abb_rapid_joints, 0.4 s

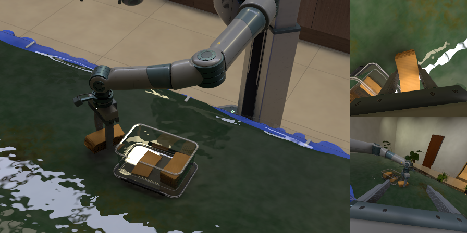R joints 50 20 -21 114 -99 75 -18, 616 8 1101, 24 93 -29, 97 -23 7, 128. L joints 84 48 -95 72 -91 79 41, 700 426 786, 0 0 -100, 28 -96 0, 58. Torso joints 631. Camera 968 1912 2137, -25 -73 -64, -95 29 5
T_ROB_R: MoveAbsJ [50.0,20.1,-20.8,113.8,-98.8,74.9,-17.9], vmax, fine, tool0;
T_ROB_R: g_MoveTo 128.0;
T_ROB_L: MoveAbsJ [83.9,47.5,-95.1,71.6,-90.8,79.4,40.9], vmax, fine, tool0;
T_ROB_L: g_MoveTo 58.4;
Set_torso [631.2];

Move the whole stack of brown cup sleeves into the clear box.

T_ROB_L: MoveAbsJ [84.3,47.5,-95.0,71.6,-90.6,80.1,40.9], vmax, fine, tool0;
T_ROB_L: g_MoveTo 48.9;
